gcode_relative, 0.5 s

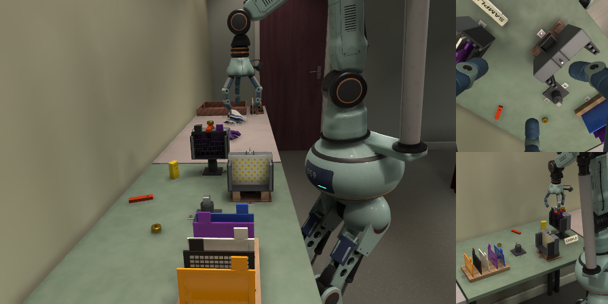R 292 -127 1073, 0 -1 -100, 24 97 -1, 92, tips 0 -59 146, 45 26 147, -45 26 147. Base. Camera 693 779 1222, -34 -89 -31, -93 37 -4

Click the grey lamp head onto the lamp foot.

G91 G1 X-0.3 Y58.6 Z-91.5 A0.4 B-0.1 C-10.8 S63.5
M100 (thumb) 0.0 15.4 0.0
M100 (index) -7.6 -4.8 0.0
M100 (middle) 7.6 -4.8 0.0
